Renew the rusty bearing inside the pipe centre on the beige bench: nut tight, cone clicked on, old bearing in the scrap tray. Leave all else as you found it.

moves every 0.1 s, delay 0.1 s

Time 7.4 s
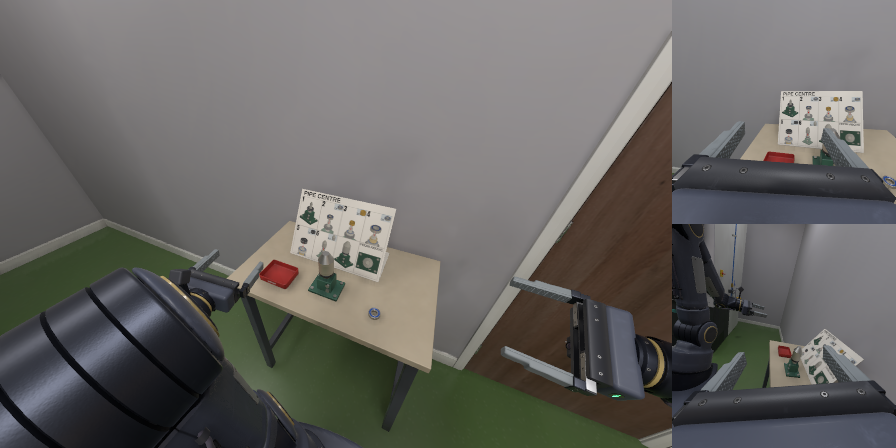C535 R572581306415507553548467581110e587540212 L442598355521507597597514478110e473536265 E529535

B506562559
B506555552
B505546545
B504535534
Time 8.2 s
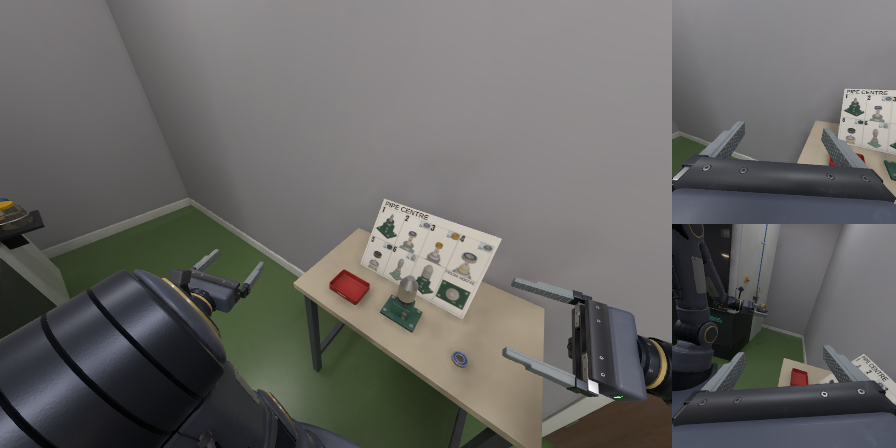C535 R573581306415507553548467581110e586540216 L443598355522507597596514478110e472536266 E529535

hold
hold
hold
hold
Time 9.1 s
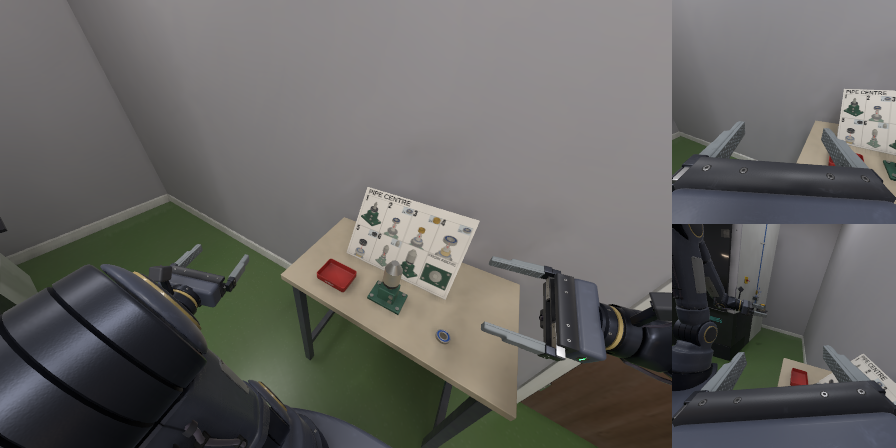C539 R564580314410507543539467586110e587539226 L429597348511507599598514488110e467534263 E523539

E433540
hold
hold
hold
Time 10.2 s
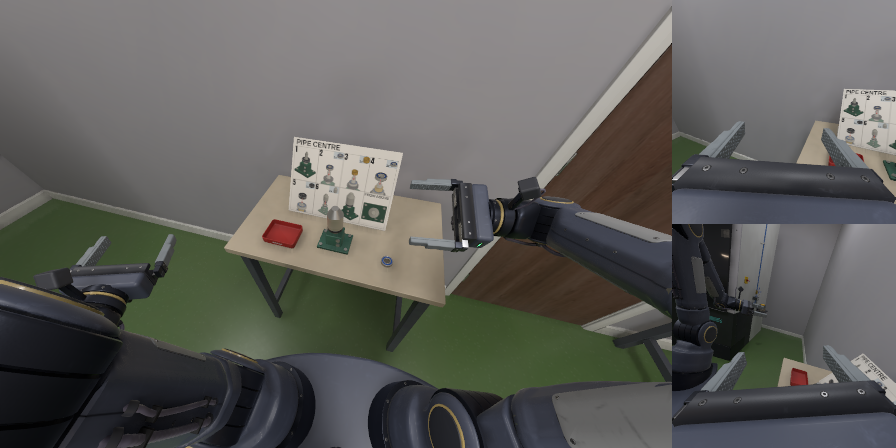C548 R539577329402507517514467593110e585536251 L400594325483507598598514516110e460531254 E507548

R493512510495503497500
R489518514493504495500
R486523518491505494500
R484526521490507493500
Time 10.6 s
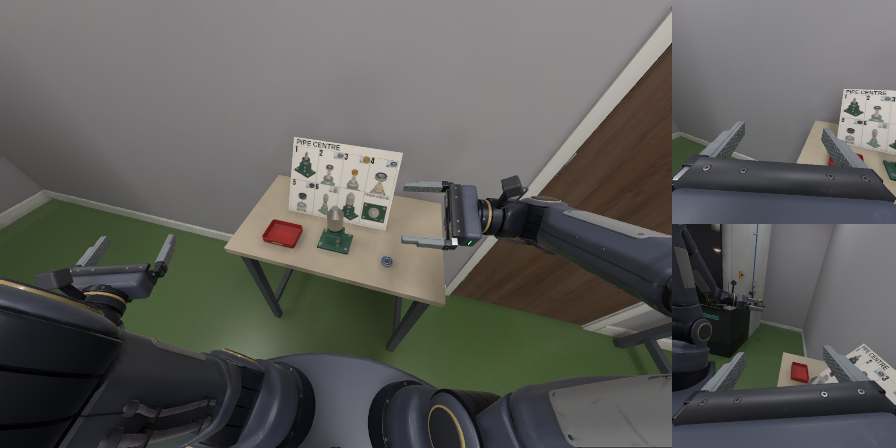C548 R536582333403513520516472595110e585536253 L400594325483507598598514516110e460531254 E507548

R484531524489508492500e502502516
R483535525488509490500e503503517
R483538525487511490500e502504519
R482539525488513490500e501504520
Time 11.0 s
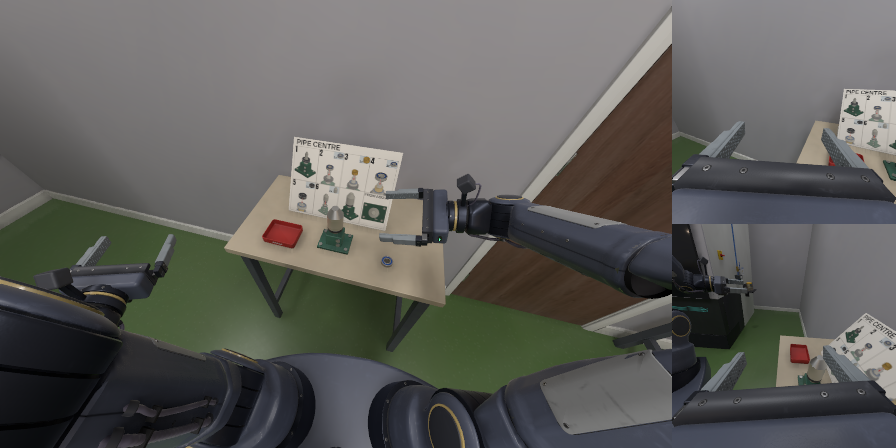C548 R529595343408528527524486596110e585537261 L400594325483507598598514516110e460531254 E507548

R482540524488514490500e501505522
R482540524489515489500e500506523
R484538523491515490500e500507523
R485535521492516491500e500508524
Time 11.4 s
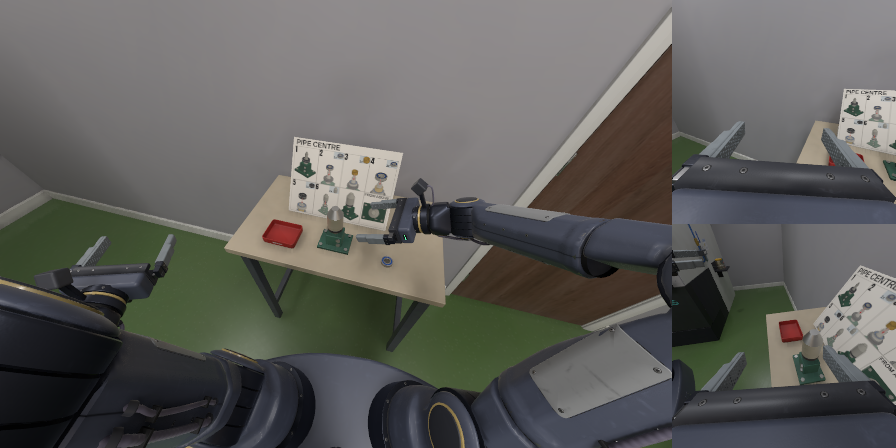C548 R520614355421548539543498590110e585540273 L400594325483507598598514516110e460531254 E507548

R486531519494517492500e500509524
R486528517495518493500e500510524
R488523515497518495500e500511523
R490517514499517496500e500511522
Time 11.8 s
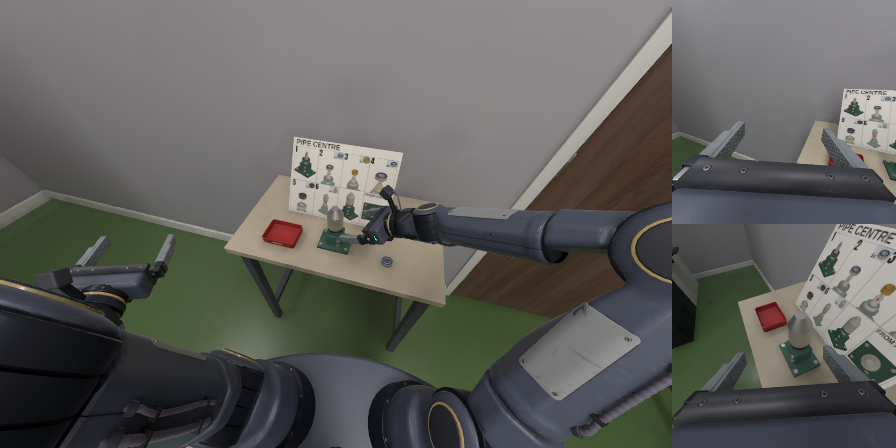C548 R515626362436559549561500579110e585543281 L400594325483507598598514516110e460531254 E507548

R490513512499516497500e500511522
R491509510500516499500e500512521
R492505508502515500500
R494502507503515501500
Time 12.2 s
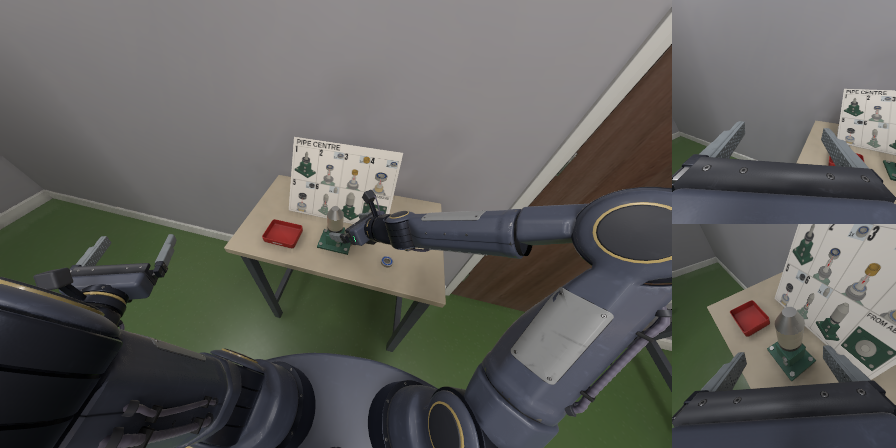C548 R510632368452562562578499562110e585548290 L400594325483507598598514516110e460531254 E507548

R495499506503513502500
R496497504503511502500e499509513
R497496503502510502500e500509511
R498497502502508502500e500508510
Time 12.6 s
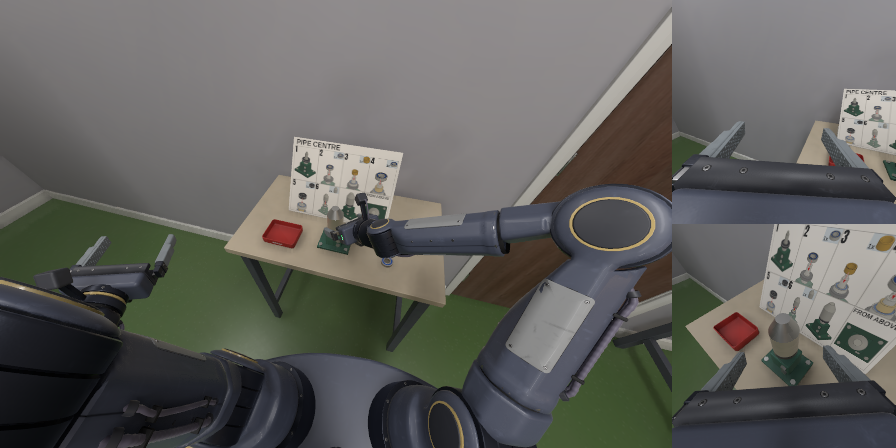C548 R508632371463559572589499546110e585552297 L400594325483507598598514516110e460531254 E507548

R499497501502506502500
R499497500502504501500
hold
R500499499500501500500
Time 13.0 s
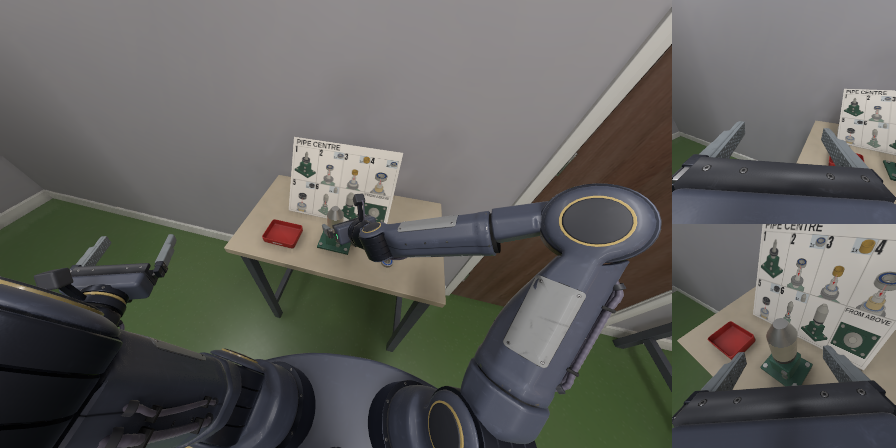C548 R507631372469556577593500537110e584555300 L400594325483507598598514516110e460531254 E507548

hold
R500499499
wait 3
R501499498
hold
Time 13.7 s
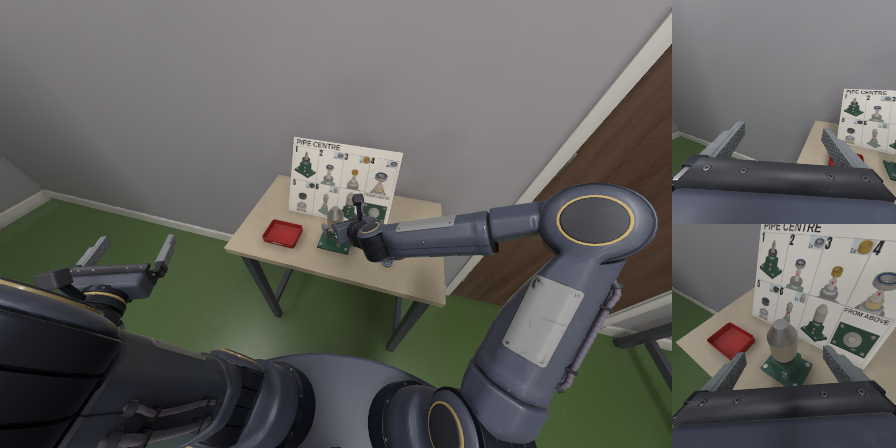C548 R507631372470556577593500537110e584554300 L400594325483507598598514516110e460531254 E507548

hold
hold
R497505506500500500466
R493512514
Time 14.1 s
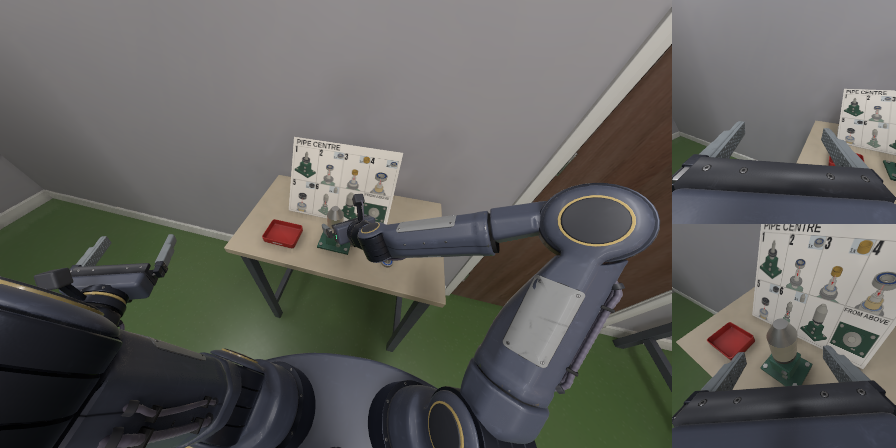C548 R507631372470556577593500537110e584554300 L400594325483507598598514516110e460531254 E507548

R490518522
R489519525
R490518524
R492515520
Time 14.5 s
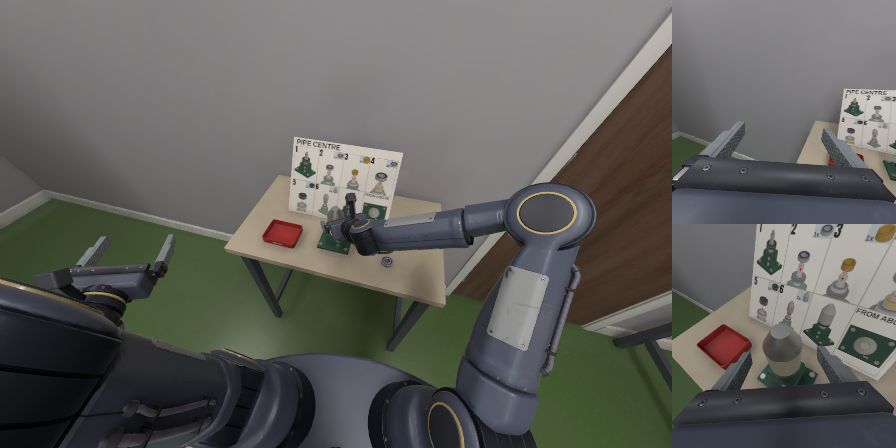C548 R503639381470556577593500537086e581561308 L400594325483507598598514516110e460531254 E507548

R494512515
R495509511
R497504505
hold
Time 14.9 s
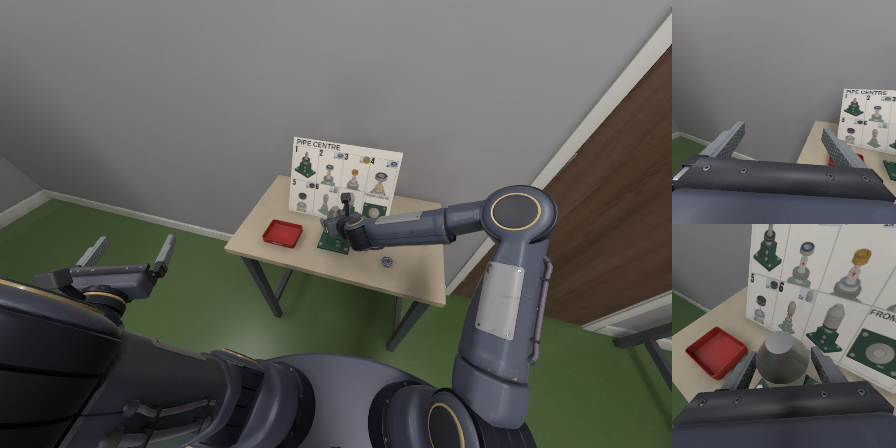C548 R500644388470556577593500537076e578568315 L400594325483507598598514516110e460531254 E507548

hold
R501499499501500500460
R501499499501500500460
R500499499500500501460
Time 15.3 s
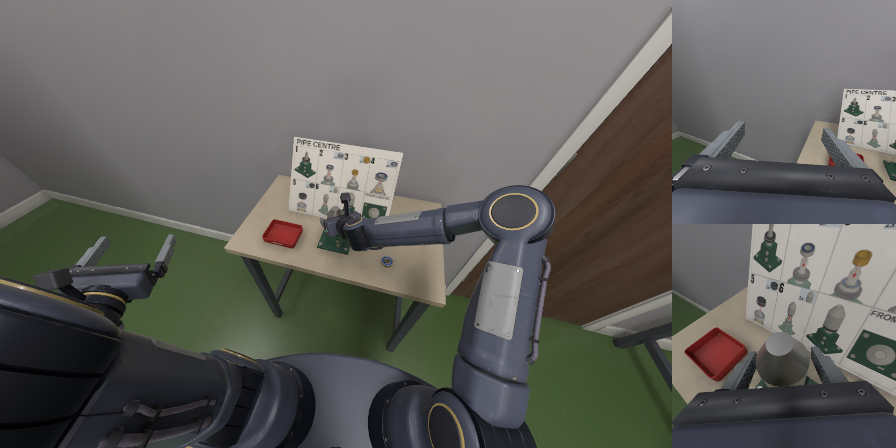C548 R500644388470556577593499537076e577568315 L400594325483507598598514516110e460531254 E507548

R500499499500500501460
R501499499500500500460
R500499499500500500490
R500499499500500500490
R500499499500500500490
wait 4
R500494499
R500488499
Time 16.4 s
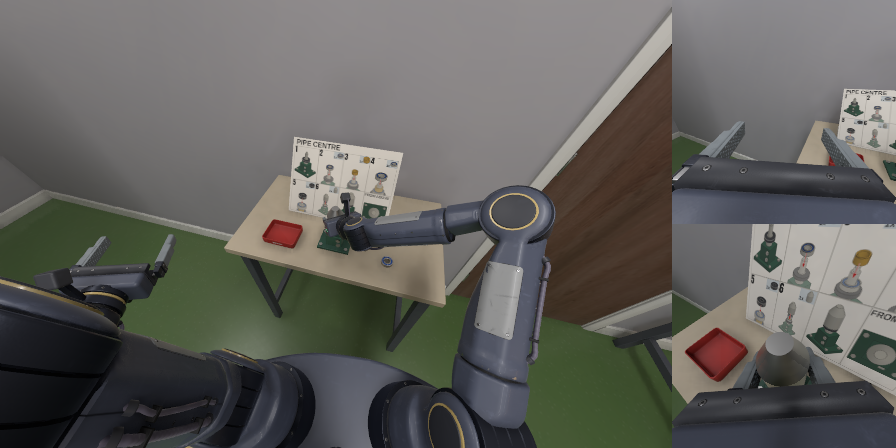C548 R500644388470556577593500537055e577568315 L400594325483507598598514516110e460531254 E507548

R500481499
R501476499
R501473499
R501468498
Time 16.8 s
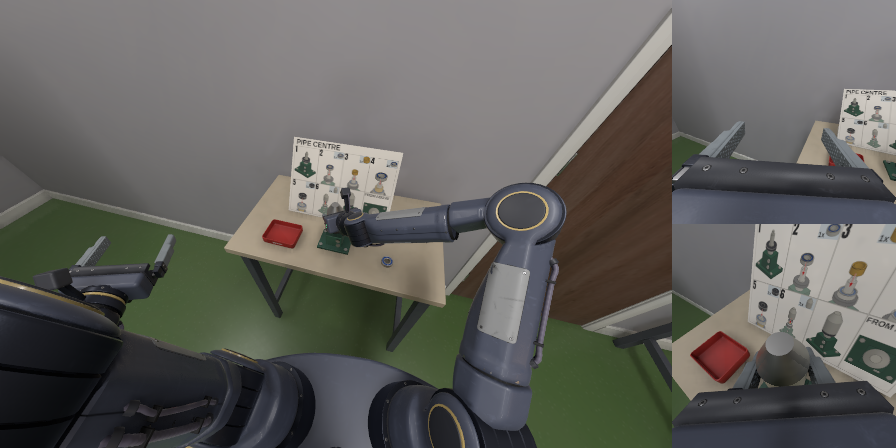C548 R500639388470556577593500537055e577564312 L400594325483507598598514516110e460531253 E507548

R500470498
R500476499
R501485499
hold
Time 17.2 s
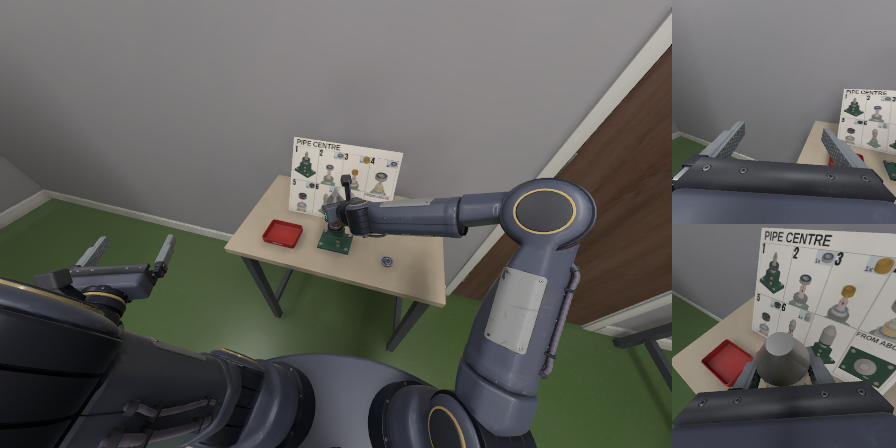C548 R500628388470556577593500537055e576557306 L400594325483507598598514516110e460531254 E507548

hold
hold
R511494498500501500500
R524492498500503500500
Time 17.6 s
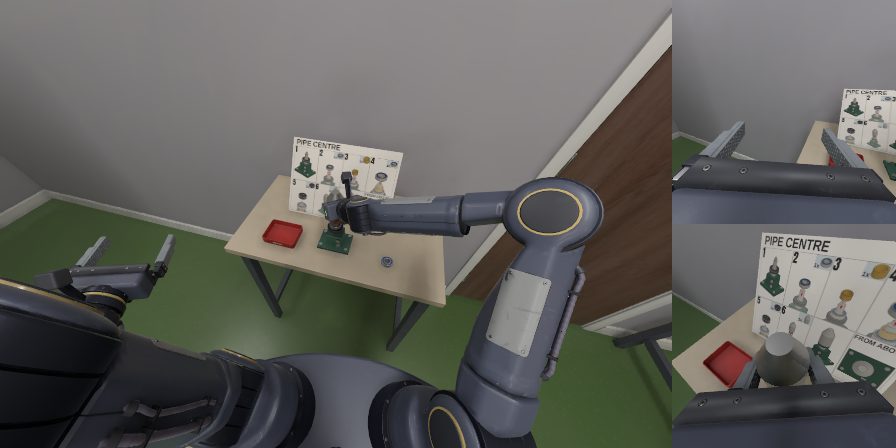C548 R501627388470556577593500537055e576557305 L400594325483507598598514516110e460531253 E507548

R539495498500504500500e521496486
R547503497500505500500e526499486
R549515497500506500500e525505492
R544526497500507500500e523512499
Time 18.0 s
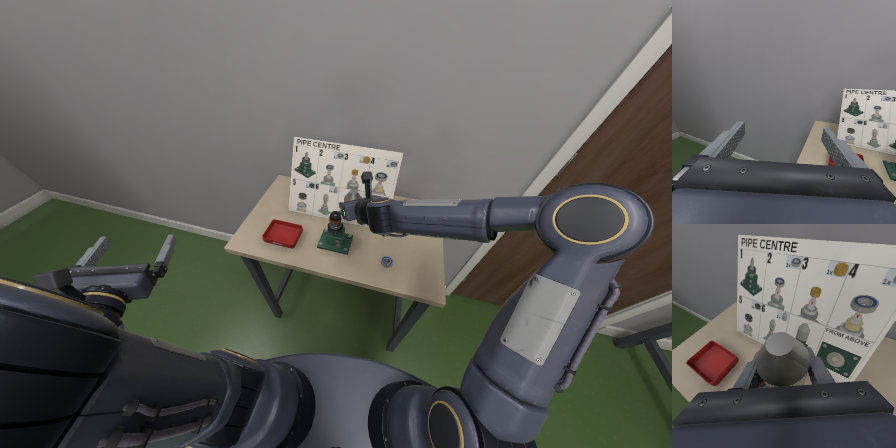C548 R517627387475556579595500531055e584555300 L400594325483507598598514516110e460531254 E507548

R537534498500506500500e521520507
R532539498500506500500e521526512
R528543498500506500500e519532517
R522545497500506500500e516535519
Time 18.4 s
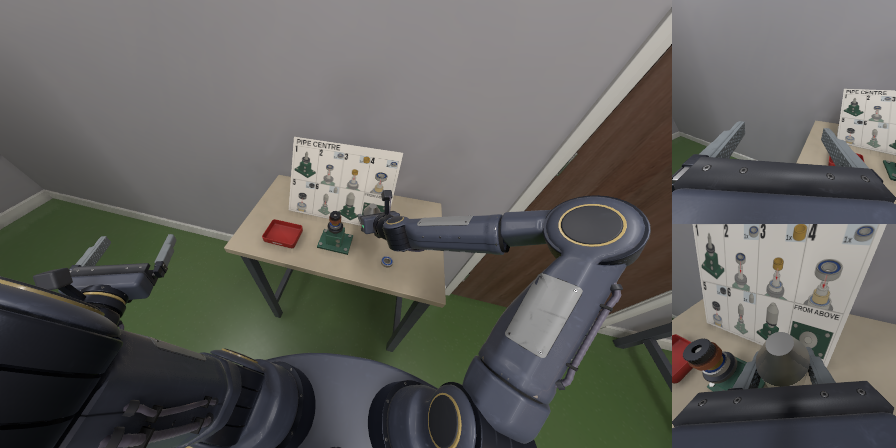C548 R532643387482556581598500522055e594563302 L400594325483507598598514516110e460531253 E507548

R518546497500506500500e512538520
R513543498501506500500e508538519
R507532498501504500500
R503523498500503500500
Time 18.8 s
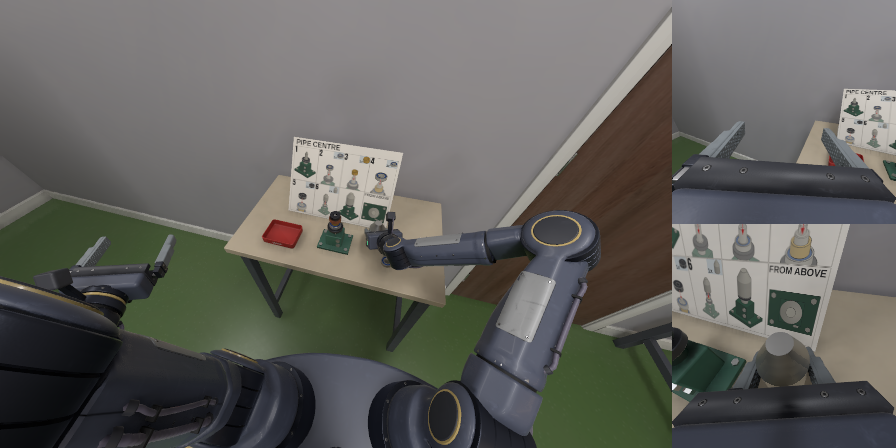C548 R539662387489556582599500513055e600578310 L400594325483507598598514516110e459531253 E507548

R501514498
R500510498
hold
R500500499
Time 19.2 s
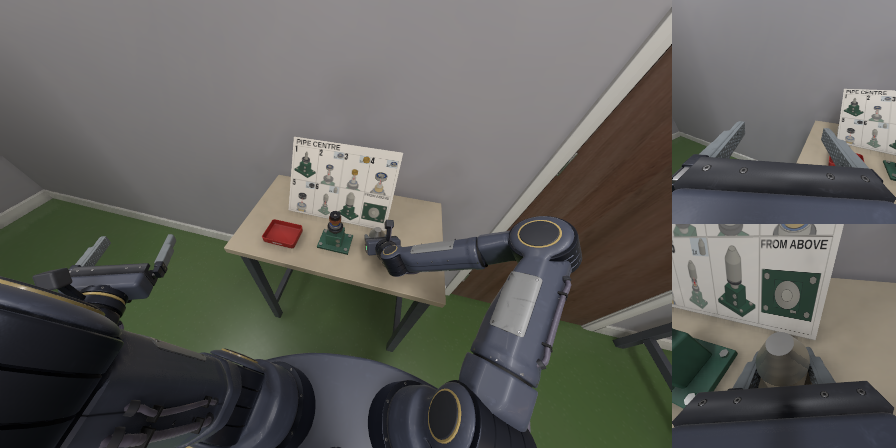C548 R539669386490556583599500511055e600586314 L400594325483507598598514516110e460531253 E507548

hold
hold
R500498499
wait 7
R500499499500500500525
R500500499
R500500500
hold
hold
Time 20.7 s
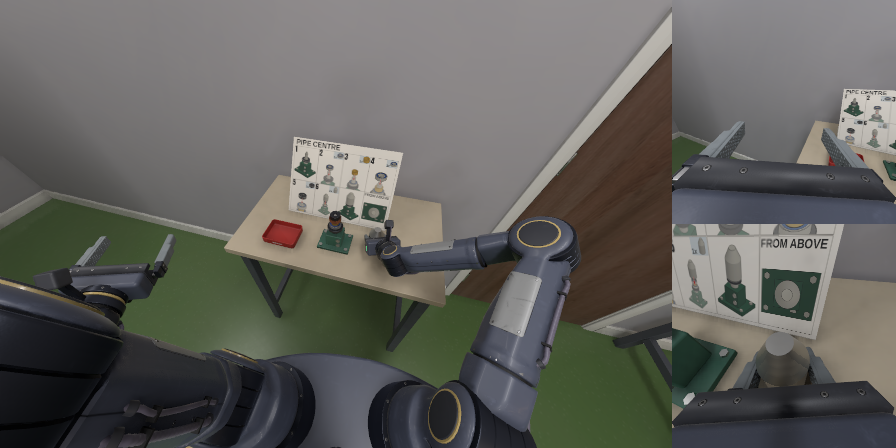C548 R540669387491556583599500511059e600586314 L400594325483507598598514516110e460531254 E507548

hold
R500498497
R501493489
R503487480
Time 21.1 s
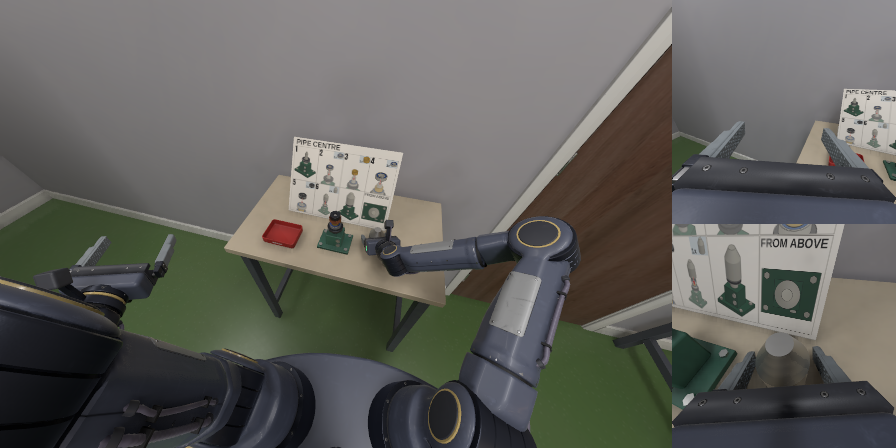C548 R539669387491556582599500511080e600586314 L400594325483507598598514516110e460531254 E507548

R504481472
R504478468
R503481472
R502487480
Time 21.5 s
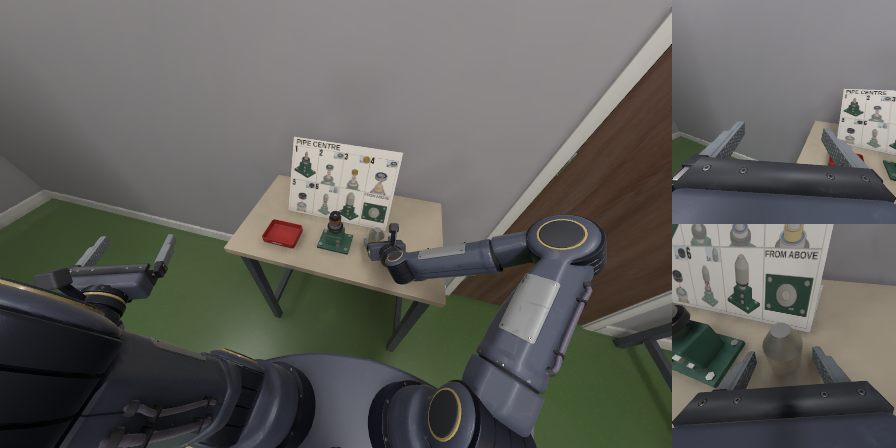C548 R541662376490556583599500511080e603579308 L400594325483507598598514516110e460531254 E507548

R501493491
R500498497
hold
hold
hold
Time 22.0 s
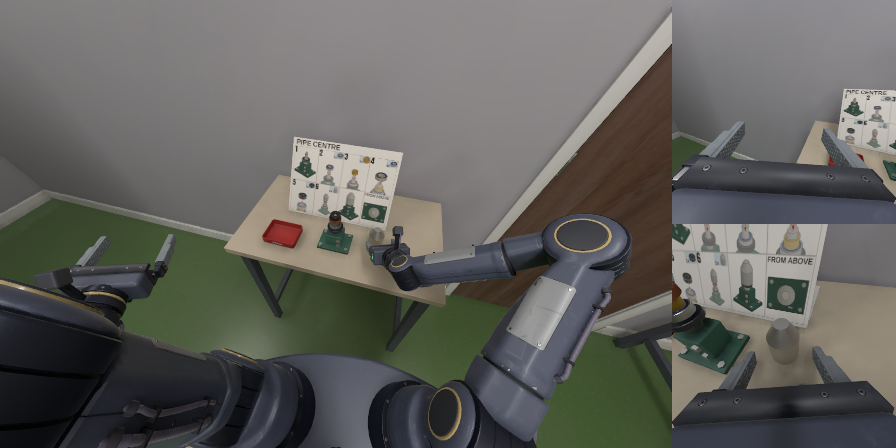C548 R541658371491556582599500511080e604575305 L400594325483507598598514516110e460531254 E507548

L501500500500501501500
L504501503499503503500
L507502506498507506500
L511502509497511510500
L515504512496514513500
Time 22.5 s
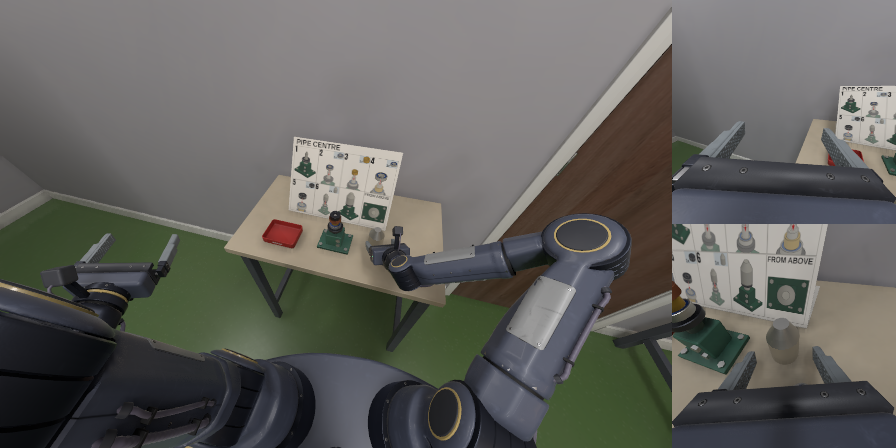C548 R541659371491556582599500511080e604575305 L401594327488508599598519511110e458531254 E507548

L520505515496517517500
L524507517496521520500e480501498
L528508517498525523500e477501498
L532509517500528526500e475502502
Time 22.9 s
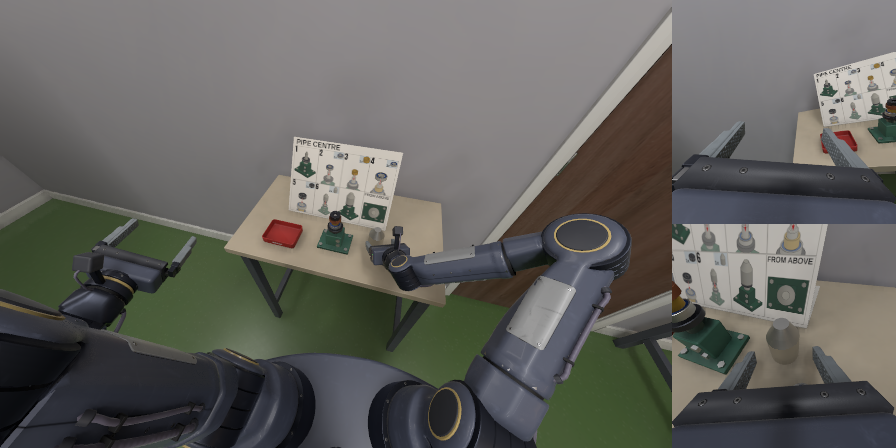C548 R541659371491556582599500511080e604575305 L409597333510514599590541485110e452531253 E507548

L535510516502531529500e474503505
L539511514505535531500
L541513511509539533500
L541514508513541533500
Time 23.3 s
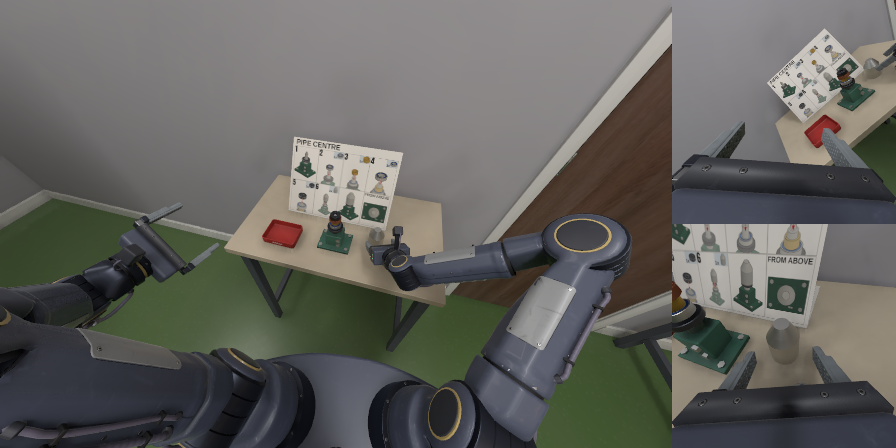C548 R541658371491556582599500511080e604575305 L424601341545523586551573454110e441532255 E507548

L542516506517545534500
L541517503521547533500
L537517501525549530500
L534518500529551528500
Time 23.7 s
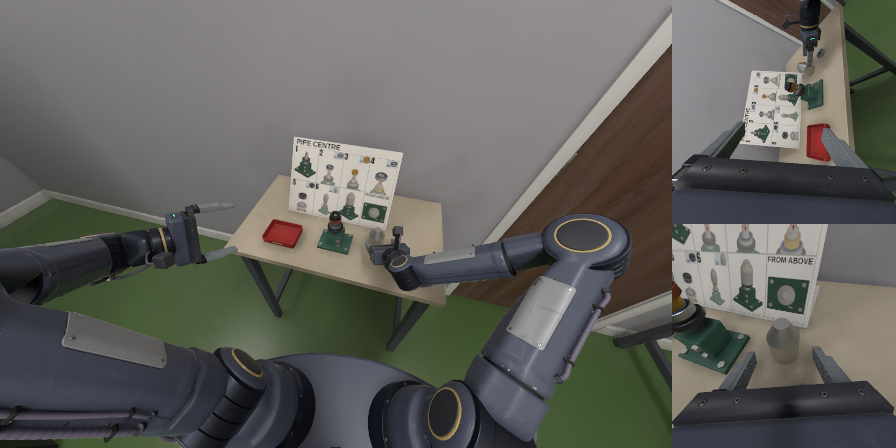C548 R541658371491556582599500511080e604575305 L441608344576537553480591465110e429535262 E507548

L531519501532553526500e481512533
L529519502535555523500e486512536
L526519505535556519500e491513538
L523519508536558516500e494514540
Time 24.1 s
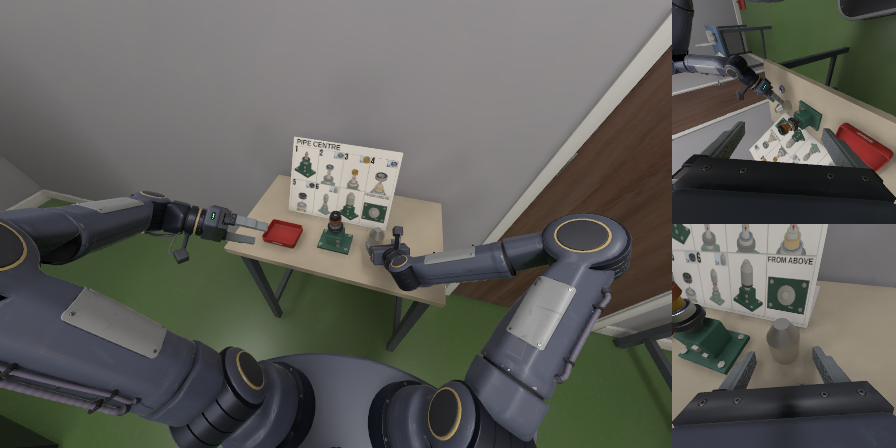C548 R541658371491556582599500511080e604575305 L456617345582557505448571548110e419542280 E507548

L522518512536558514500e499514540
L521516516534556511500e504513539
L521514520533556508500e509514539
L523512523531555506500e514514538
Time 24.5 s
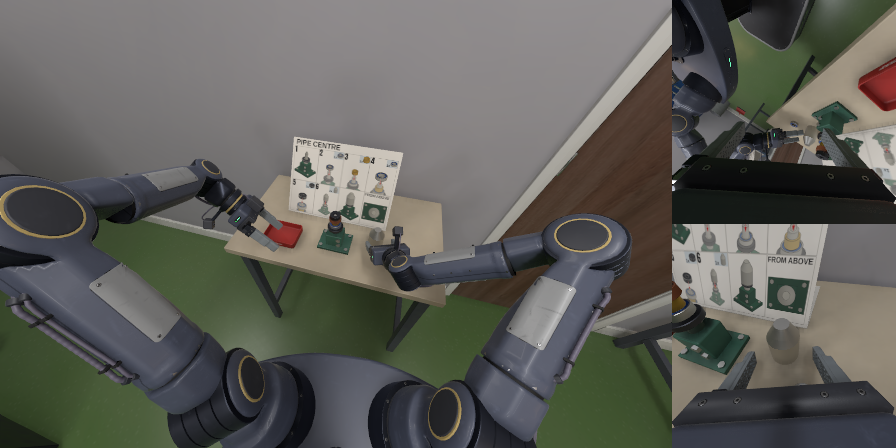C548 R541658371491556582599500511080e604575305 L464624350564574479496531595110e419546292 E507548

L525510526529554506500e518514536
L526508527526552505500e521513533
L528505527524550505500
L528503526521545505500
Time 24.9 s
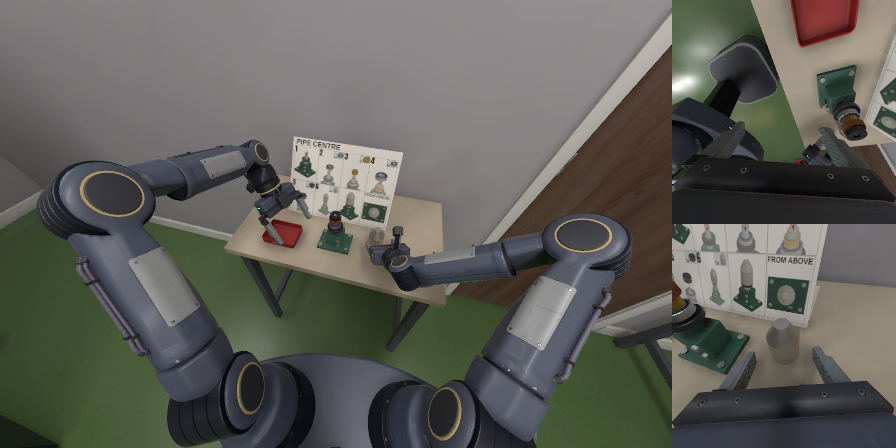C548 R541658371491556582599500511080e604575305 L474629361536589473568495573110e426552307 E507548

L530502525519543504500
L530501524516540504500
L528499521514535504500
L527498518513531504500
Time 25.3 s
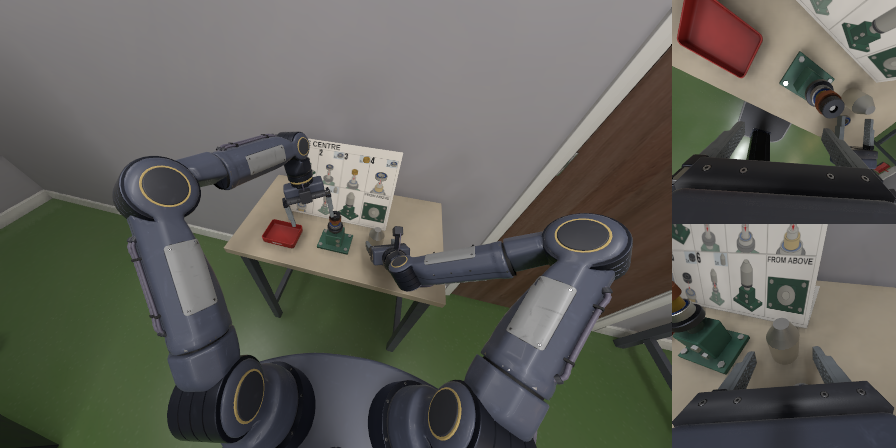C548 R541658371491556582599500511080e603575304 L487630372515597482598488515110e437557318 E507548

L524498515511527504500
L522497512509523504500
L519497510507519503500
L515498507506515503500
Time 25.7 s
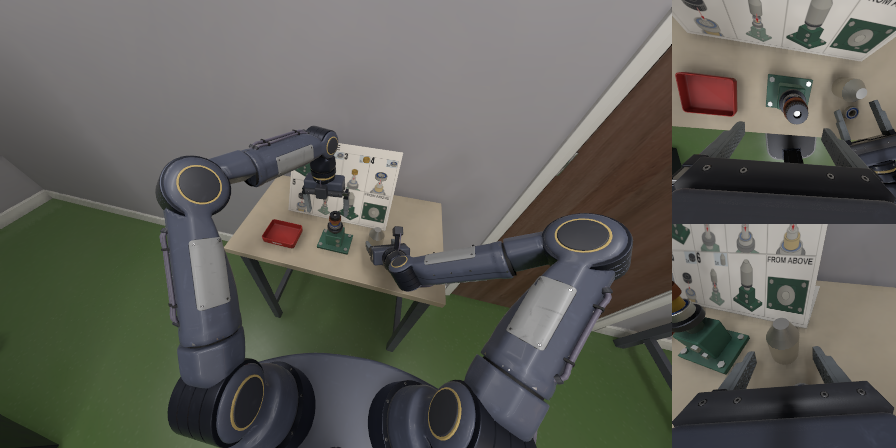C548 R541658371491556582599500511080e603575304 L497629379504600494596495473110e446559323 E507548

L510499505504511502500
L506499502502506501500
L502499500501502500500
hold
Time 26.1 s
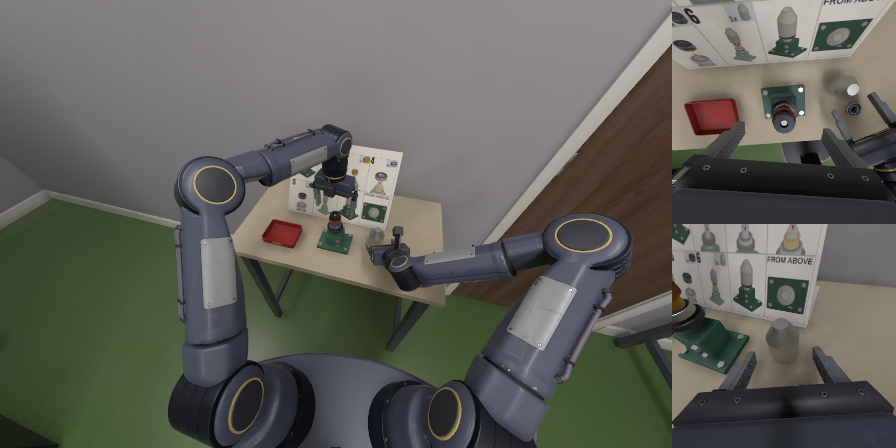C548 R541658371491556582599500511080e603575304 L502629382500600499590500457110e450561324 E507548

hold
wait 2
L499499499
L499498498
hold
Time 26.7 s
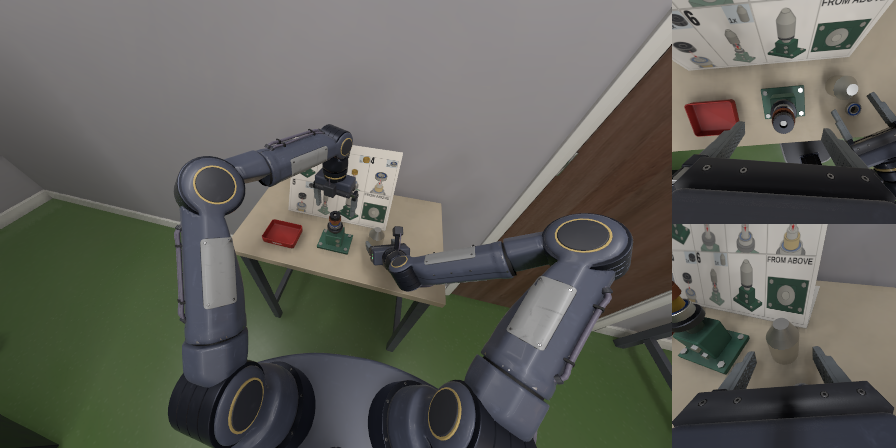C548 R541658371491556582599500511080e603575304 L502629382500600500590500457110e450560324 E507548

hold
hold
L499510499500500500460
L499520499500500500460
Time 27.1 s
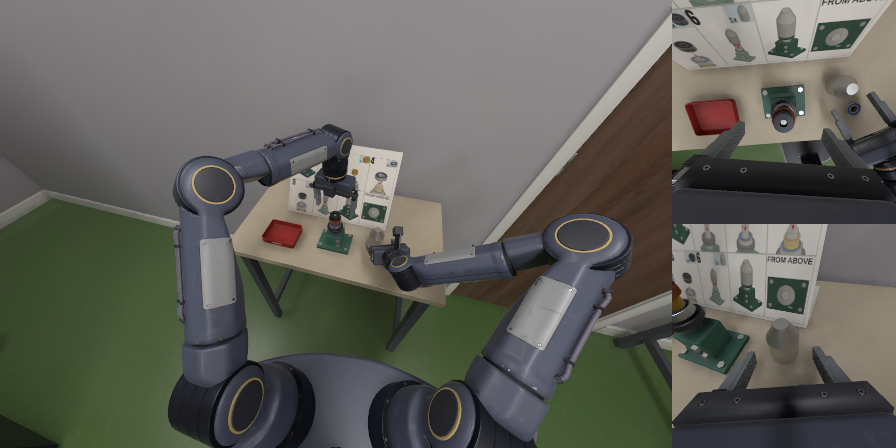C548 R541658371491556582599500511080e603575304 L502629382500600500590500457110e450560324 E507548

L499522499500500500460
L500516499
L500508499500500500460
L500503499500500500463
